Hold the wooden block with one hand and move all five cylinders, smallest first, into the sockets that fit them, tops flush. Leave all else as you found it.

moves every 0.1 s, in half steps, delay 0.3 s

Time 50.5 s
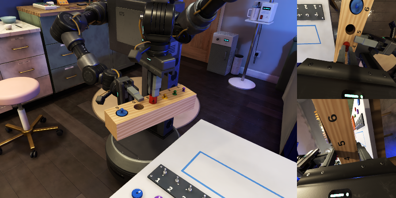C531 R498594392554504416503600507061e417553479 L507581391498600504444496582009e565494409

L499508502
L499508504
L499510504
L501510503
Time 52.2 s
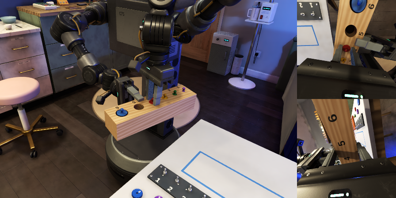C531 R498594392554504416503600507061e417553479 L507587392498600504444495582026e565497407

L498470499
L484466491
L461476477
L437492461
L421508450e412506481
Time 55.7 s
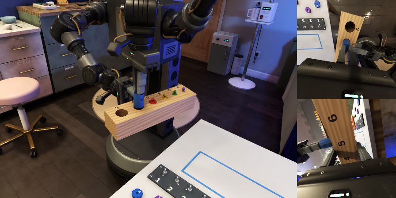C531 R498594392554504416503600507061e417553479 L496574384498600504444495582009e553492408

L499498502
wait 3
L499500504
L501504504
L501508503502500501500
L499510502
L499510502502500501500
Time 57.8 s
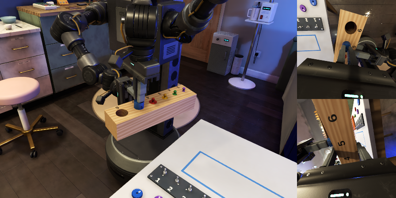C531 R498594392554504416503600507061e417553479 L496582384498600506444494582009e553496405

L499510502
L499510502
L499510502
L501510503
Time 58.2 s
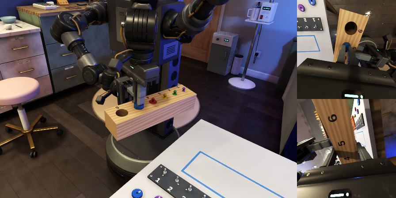C531 R498594392554504416503600507061e417553479 L496584384498600506444494582009e553497404

L501508504
hold
L499498502
hold
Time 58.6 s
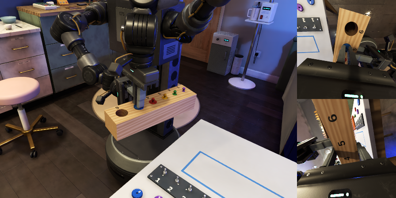C531 R498594392554504416503600507061e417553479 L496586384498600506444494582009e553498404

hold
L499498502500500500517
hold
hold
hold
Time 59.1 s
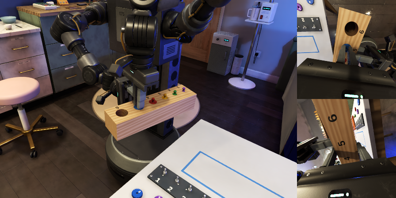C531 R498594392554504416503600507061e417553479 L496586384498600506444494582010e553498404

L501494503500500500540
L501476503500500500540
L505458506500500500540
L522460517500500500540
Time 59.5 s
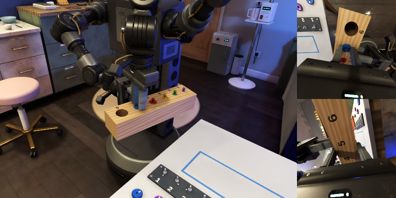C531 R498594392554504416503600507061e417553479 L496586384498600506444494582040e553498404

L541474530500500500532e551496512
L554492536498500499500e562508509
L550506535
L532522525
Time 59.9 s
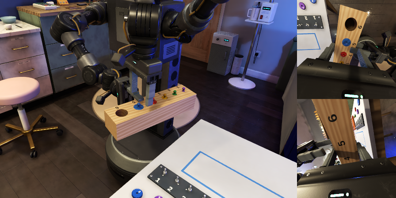C531 R498594392554504416503600507061e417553479 L502579388497600506444494582093e559495407

L512538514
L502554507
L499560504
L499554504
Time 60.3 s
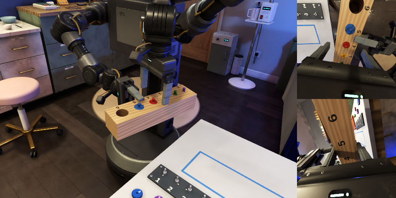C531 R498594392554504416503600507061e417553479 L507584392498600505444495583098e567499407

L499542504
L499528504
L501516504
hold
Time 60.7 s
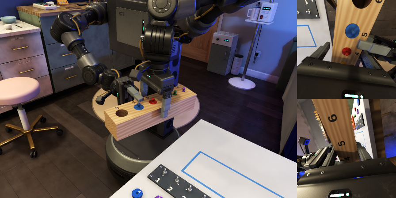C531 R498594392554504416503600507061e417553479 L507595392498600505444494582098e565504403

L499500502
hold
L499498502498502499460
L499498502498500499460
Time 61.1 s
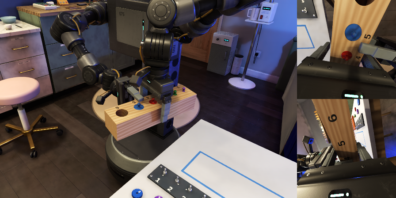C531 R498594392554504416503600507061e417553479 L507597393498600505444494582098e565505402

L499498502500500500460
L499498502500500500460
L499498502500500500490
L499498502500500500490
L499498502500500500490
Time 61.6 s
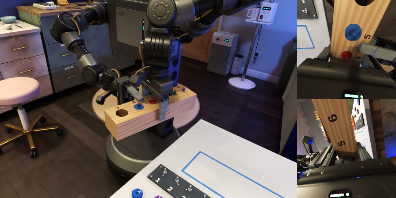C531 R498594392554504416503600507061e417553479 L507597393498600505444495583075e565505402

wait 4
R502494501499500496524
hold
hold
R499496502
hold
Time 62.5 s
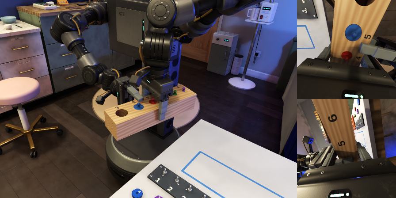C531 R498594392555504416503600507061e417553479 L507597393498600505444495583075e565505402

hold
R494500513 L503492497
R483498528 L511494485
R467496552 L525496472500502500500
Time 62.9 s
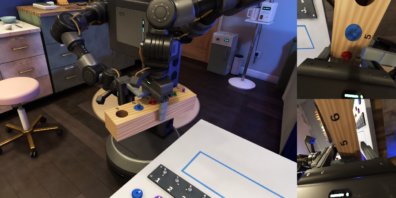C531 R498594392555503416505600507085e417554479 L507598393498600505444495583075e565505402

R453496575e460458515 L541496463500506500500
R452496579498500499500e484438505 L556496461498514499500
R461496565e511436499 L568496463496526501500e556520509
R475496540e518456495 L578498466496536501500e560514517
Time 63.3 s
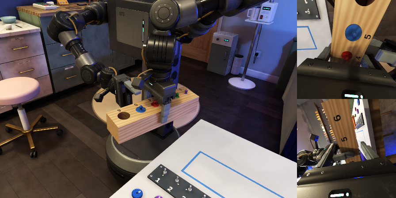C531 R493593399554503416505600507085e410550481 L511598388498600505445495584075e569507402

R488498517e511480497 L585498464497538501500e557506524
L589498463498538499500e555504526
L589498463496538499500e548498528
L591498464494538498500e544498526
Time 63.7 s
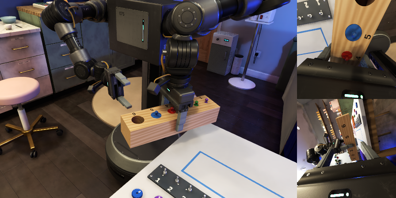C531 R486593411555503416505600506085e412540481 L526599380498600504464496593075e581510405

L591498464496538499500e542500526
L587498464496538499500e528492524
L577498468496538499500e521488521
L570498472497536497500
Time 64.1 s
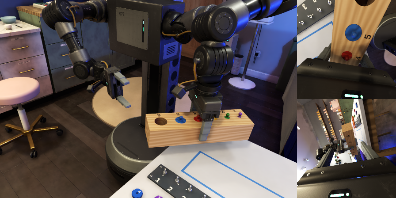C531 R486593411555502416505600506085e412540481 L544600373498600502492498600075e591511411

L563506474497530497500
L553526479496520499500
L536552484
L519560491
